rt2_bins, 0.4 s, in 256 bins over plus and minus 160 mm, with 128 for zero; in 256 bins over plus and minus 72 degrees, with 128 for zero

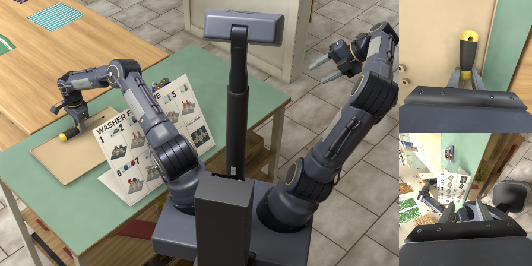R 392 -178 411, 0 72 -69, -1 -69 -72, 52. L 357 702 23, -1 1 -100, 53 85 0, 26. Base. Camera -962 -172 1383, 70 20 -68, 26 -97 -2

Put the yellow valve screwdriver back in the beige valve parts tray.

0 128 128 128 128 128 128 135 128 128 128 128 128 128 144 128 128 128
